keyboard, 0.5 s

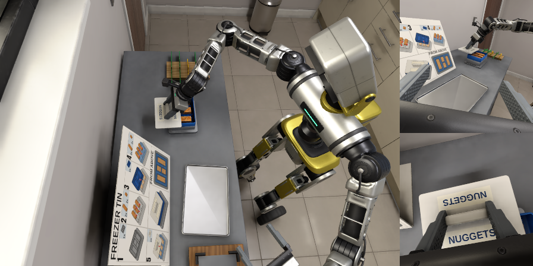R -68 910 612, -53 85 -6, -11 0 99, 59. L 229 808 96, -54 7 84, 84 8 54, 110. Base. Camera 1028, 7 87 48, 100 -8 0

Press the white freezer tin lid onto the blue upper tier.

R> d88 f4 w39 e1 x10
